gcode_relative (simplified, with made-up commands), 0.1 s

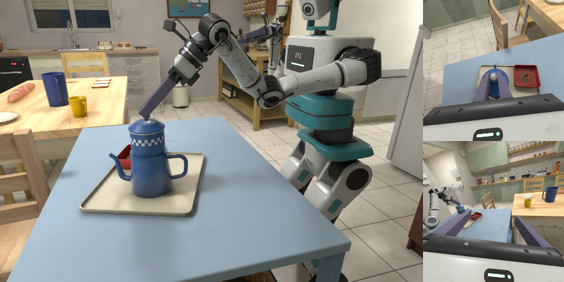R 287 -349 1202, 91 38 -19, 32 -90 -31, 128. L 724 320 1064, 68 -6 -73, -9 -100 0, 21. Camera 690 1012 1254, -18 -91 -38, -98 20 0

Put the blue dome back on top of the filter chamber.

T2 G91 G1 X0.0 Y0.0 Z0.0 A-0.1 B-0.1 C0.0 S39.8
